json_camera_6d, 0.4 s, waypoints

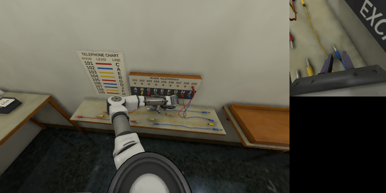R 72 95 814, -52 29 81, 36 -78 51, 30. Base. Camera 683, 0 -70 -71
{"arm": {"position": [0.072, 0.095, 0.814], "rotation": [-0.774, -0.558, -0.298, 0.363, -0.778, 0.512], "gripper": 0.030}, "base": [0.000, 0.000, 0.000]}

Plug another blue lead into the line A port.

{"arm": {"position": [0.073, 0.105, 0.830], "rotation": [-0.774, -0.558, -0.297, 0.366, -0.779, 0.510], "gripper": 0.030}, "base": [0.000, 0.000, 0.000]}
